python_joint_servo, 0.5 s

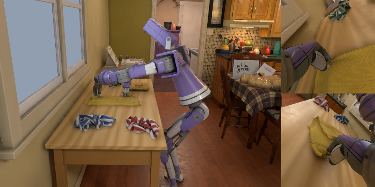R joints 95 36 -85 97 98 -53 -48, 454 -6 814, 0 6 -100, -12 99 6, 5, tips 16 41 121, 21 59 123, 4 62 123, -13 62 122. L joints 103 32 -90 60 101 -39 -29, 668 129 813, 4 -4 -100, -68 73 -6, 1, tips 16 -43 120, 21 -58 123, 4 -59 123, -13 -58 121. Torso joints 392. Base. Camera -309 1796 1450, 32 -90 -30, -94 -34 2
right.servo_j([1.660, 0.632, -1.477, 1.686, 1.716, -0.920, -0.834])
right.gripper.move(0.005)
right.move_thumb(0.016, 0.041, 0.121)
right.move_index(0.021, 0.059, 0.123)
right.move_middle(0.004, 0.062, 0.123)
right.move_ring(-0.013, 0.062, 0.122)
left.servo_j([1.799, 0.556, -1.567, 1.043, 1.758, -0.673, -0.503])
left.gripper.move(0.001)
left.move_thumb(0.016, -0.043, 0.120)
left.move_index(0.021, -0.058, 0.123)
left.move_middle(0.004, -0.059, 0.123)
left.move_ring(-0.013, -0.058, 0.121)
torso.move(0.392)
base.move(0.000, 0.000, 0.000)

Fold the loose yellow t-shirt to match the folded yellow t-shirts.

right.servo_j([1.659, 0.617, -1.482, 1.679, 1.705, -0.919, -0.822])
right.gripper.move(0.000)
right.move_thumb(0.017, 0.046, 0.119)
right.move_index(0.021, 0.055, 0.122)
right.move_middle(0.004, 0.059, 0.123)
right.move_ring(-0.013, 0.058, 0.122)
left.servo_j([1.791, 0.563, -1.566, 1.044, 1.761, -0.676, -0.511])
left.gripper.move(0.000)
left.move_thumb(0.016, -0.049, 0.119)
left.move_index(0.021, -0.050, 0.122)
left.move_middle(0.004, -0.056, 0.123)
left.move_ring(-0.013, -0.055, 0.122)
